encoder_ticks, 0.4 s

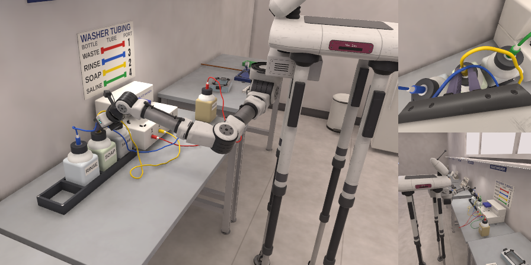R joints -78 76 71 84 -89 -61 -160, 850 302 205, 70 -26 -67, -34 -94 0, 16. Torso joints 656. Base. Camera 183 1409 823, 20 -87 -45, -97 -25 4
1161,2914,2860,3009,1033,1354,226,16,656,0,0,2048

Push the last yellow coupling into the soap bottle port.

1163,2916,2862,3006,1032,1350,226,28,656,0,0,2048
